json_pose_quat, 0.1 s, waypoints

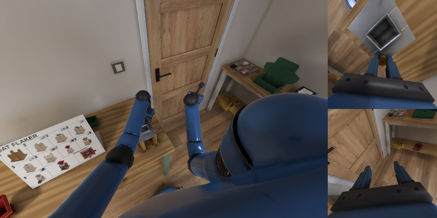R 528 -539 246, 44 -69 -57, -84 -54 0, 64. L 553 -164 169, 0 0 -100, 78 63 0, 24. Base. Camera 96 -36 864, 55 -30 -78, -48 -88 0
{"right": {"position": [0.528, -0.539, 0.246], "rotation": [0.223, 0.778, -0.424, 0.406], "gripper": 0.064}, "left": {"position": [0.553, -0.164, 0.169], "rotation": [0.000, 0.432, 0.902, 0.000], "gripper": 0.024}, "base": [0.000, 0.000, 0.000]}

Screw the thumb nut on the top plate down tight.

{"left": {"position": [0.555, -0.165, 0.169], "rotation": [0.000, 0.762, 0.647, 0.000], "gripper": 0.018}}
